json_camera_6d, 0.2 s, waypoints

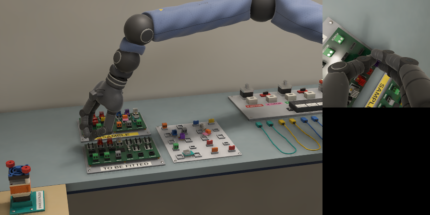R -217 77 1649, -44 82 36, -66 -57 49, 0, tips 0 -10 175, 15 -2 173, -15 15 179. Base. Camera 774, -1 -92 -39
{"arm": {"position": [-0.217, 0.077, 1.649], "rotation": [-0.605, 0.020, -0.796, -0.661, -0.570, 0.488], "gripper": 0.000, "thumb": [0.000, -0.010, 0.175], "index": [0.015, -0.002, 0.173], "middle": [-0.015, 0.015, 0.179]}, "base": [0.000, 0.000, 0.000]}

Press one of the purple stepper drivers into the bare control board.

{"arm": {"position": [-0.220, 0.085, 1.654], "rotation": [-0.615, 0.014, -0.788, -0.647, -0.580, 0.495], "gripper": 0.000, "thumb": [0.000, 0.017, 0.159], "index": [0.015, -0.015, 0.166], "middle": [-0.015, -0.016, 0.163]}, "base": [0.000, 0.000, 0.000]}
